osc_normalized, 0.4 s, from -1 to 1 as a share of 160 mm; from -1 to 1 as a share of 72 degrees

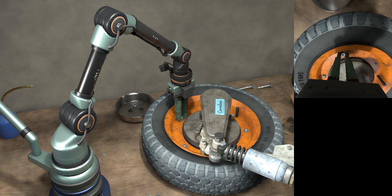R 400 -98 93, 0 0 -100, 93 -37 0, 12. Camera -546 -686 971, 64 49 -58, 58 -82 -6

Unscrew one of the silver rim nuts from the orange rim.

[0.008, 0.002, 0.001, -0.001, 0.000, 0.506, 0.82]
